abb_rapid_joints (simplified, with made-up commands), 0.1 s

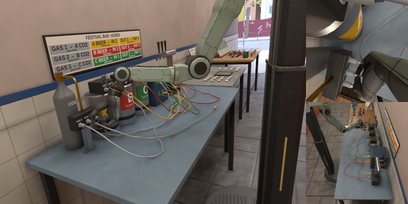R joints -25 22 75 9 -69 147, 690 330 948, 56 72 -41, -14 -40 -90, 0, tips 20 44 129, 25 67 132, 8 52 89, -14 48 80. Torso joints 789. Base. Camera 131 1064 1309, 32 -90 -31, -95 -31 -9
MoveAbsJ [-25.0,22.5,75.0,9.1,-69.4,146.7], v10, fine, tool0;
g_MoveTo 0.0;
Set_thumb [20.1,44.5,128.9];
Set_index [24.8,66.9,132.0];
Set_middle [8.3,52.0,89.2];
Set_ring [-13.5,48.3,79.9];
Set_torso [789.4];
Set_base [0.0,0.0,0.0];

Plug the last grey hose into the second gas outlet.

MoveAbsJ [-23.9,24.1,72.8,9.7,-68.9,145.5], v100, fine, tool0;
Set_thumb [23.3,52.3,123.9];
Set_index [26.7,55.2,125.4];
Set_middle [8.3,52.0,85.7];
Set_ring [-13.5,48.3,76.4];
